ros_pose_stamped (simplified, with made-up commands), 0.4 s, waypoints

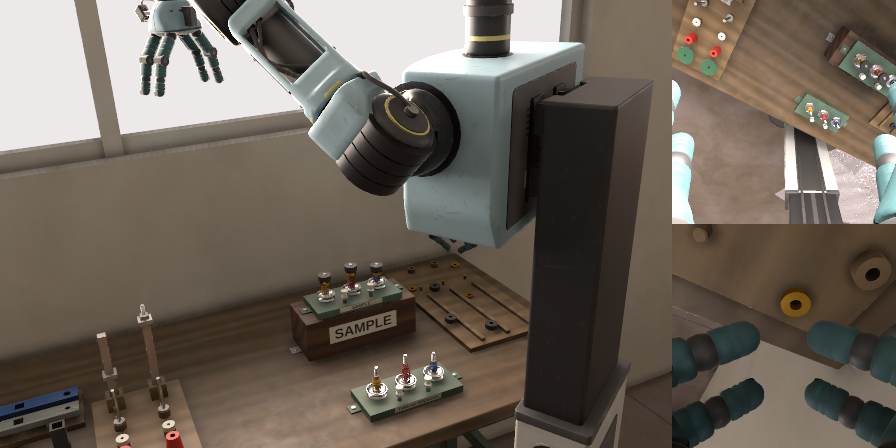R 364 -561 64, -1 -23 -97, 100 -1 0, 21, tips 19 -19 109, 19 19 109, -19 19 109, -19 -19 109. L 559 114 606, 0 0 -100, 0 -100 0, 112, tips 19 66 131, 19 -66 131, -19 -66 131, -19 66 131. Base. Camera -323 847 777, 57 -73 -37, -80 -59 -5
right_pose: {position: {x: 0.3645, y: -0.5613, z: 0.0640}, orientation: {x: 0.705, y: 0.701, z: -0.082, w: 0.079}}
right_gripper: {position: 0.0212}
right_thumb: {thumb_x: 0.0186, thumb_y: -0.0187, thumb_z: 0.1088}
right_index: {index_x: 0.0186, index_y: 0.0187, index_z: 0.1088}
right_middle: {middle_x: -0.0186, middle_y: 0.0190, middle_z: 0.1088}
right_ring: {ring_x: -0.0186, ring_y: -0.0191, ring_z: 0.1094}
left_pose: {position: {x: 0.5594, y: 0.1144, z: 0.6063}, orientation: {x: -1.000, y: 0.000, z: 0.001, w: 0.001}}
left_gripper: {position: 0.1117}
left_thumb: {thumb_x: 0.0186, thumb_y: 0.0661, thumb_z: 0.1310}
left_index: {index_x: 0.0186, index_y: -0.0661, index_z: 0.1310}
left_middle: {middle_x: -0.0186, middle_y: -0.0661, middle_z: 0.1310}
left_ring: {ring_x: -0.0186, ring_y: 0.0661, ring_z: 0.1310}
base: {forward: 0.0000, left: 0.0000, turn_left: 0.000}

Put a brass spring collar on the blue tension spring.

right_pose: {position: {x: 0.3718, y: -0.5840, z: 0.0124}, orientation: {x: 0.719, y: 0.684, z: -0.087, w: 0.085}}
right_gripper: {position: 0.0221}
right_thumb: {thumb_x: 0.0186, thumb_y: -0.0195, thumb_z: 0.1088}
right_index: {index_x: 0.0186, index_y: 0.0191, index_z: 0.1088}
right_middle: {middle_x: -0.0186, middle_y: 0.0194, middle_z: 0.1090}
right_ring: {ring_x: -0.0186, ring_y: -0.0184, ring_z: 0.1091}
left_pose: {position: {x: 0.5593, y: 0.1145, z: 0.6063}, orientation: {x: -1.000, y: 0.000, z: 0.001, w: 0.001}}
base: {forward: 0.0001, left: 0.0000, turn_left: 0.000}
